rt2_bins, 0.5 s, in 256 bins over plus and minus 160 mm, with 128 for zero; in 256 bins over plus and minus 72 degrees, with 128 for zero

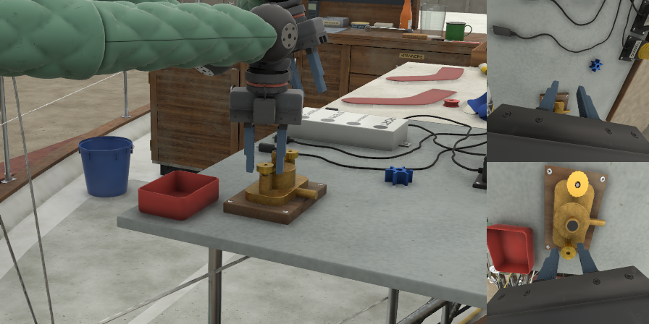R 744 -59 81, 0 0 -100, 98 21 0, 36. L 752 186 160, 36 -4 -93, 92 -19 36, 36. Camera 1071 -1118 424, -31 90 -29, 94 33 2

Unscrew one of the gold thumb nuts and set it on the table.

0 128 128 128 128 128 22 172 128 128 128 128 128 128 173
